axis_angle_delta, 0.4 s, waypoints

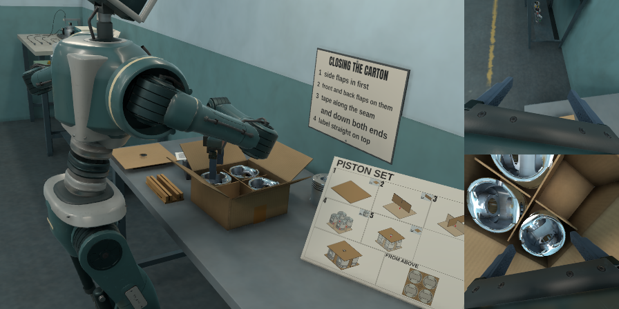R 402 58 133, 2 3 -100, -68 -73 -4, 110. L 290 737 256, 22 60 -77, 94 -34 0, 110. Base. Camera -359 -1145 733, 53 77 -36, 84 -55 5

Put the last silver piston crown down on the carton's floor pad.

right position: 2.0 -4.7 7.5; rotation: 0.67 -0.62 0.41 24.3
left position: 0.0 0.0 0.0
base: 0.0 0.0 0.0
